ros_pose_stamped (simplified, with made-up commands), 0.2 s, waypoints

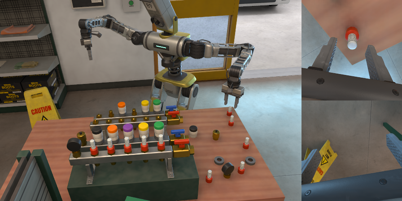R 320 -440 1099, 0 0 -100, 65 76 0, 110. L 151 496 925, 0 0 -100, -11 -99 0, 49. Base. Camera 1384 872 1759, -67 -51 -54, -58 81 -5
right_pose: {position: {x: 0.3204, y: -0.4400, z: 1.0986}, orientation: {x: -0.344, y: -0.939, z: -0.001, w: 0.000}}
right_gripper: {position: 0.1100}
left_pose: {position: {x: 0.1506, y: 0.4956, z: 0.9249}, orientation: {x: 0.999, y: -0.053, z: 0.000, w: 0.001}}
left_gripper: {position: 0.0491}
base: {forward: 0.0000, left: 0.0000, turn_left: 0.000}

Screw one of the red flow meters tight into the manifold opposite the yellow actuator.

right_pose: {position: {x: 0.3203, y: -0.4400, z: 1.0988}, orientation: {x: -0.344, y: -0.939, z: -0.001, w: 0.000}}
left_pose: {position: {x: 0.1497, y: 0.4950, z: 0.8933}, orientation: {x: 0.999, y: -0.053, z: 0.000, w: 0.001}}
base: {forward: -0.0002, left: 0.0000, turn_left: 0.000}
